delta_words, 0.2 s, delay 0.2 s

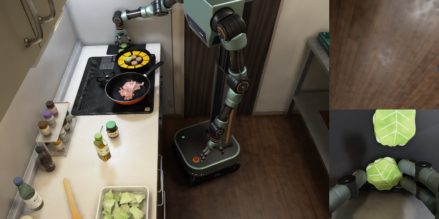R -365 1184 1858, 0 100 10, -100 1 -2, 38, tips 0 -29 145, 12 24 147, -12 27 147. L 232 1508 1046, -6 99 -12, 94 9 33, 126, tips 0 75 145, 12 -74 147, -12 -74 147. Base. Camera 2063, -3 72 70, 100 5 0

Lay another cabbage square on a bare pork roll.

R left 1 up 71 near 19 tipaway 4 cw 13 close 15t500503499i500498499m500497499 L right 0 tipaway 0 B500500500
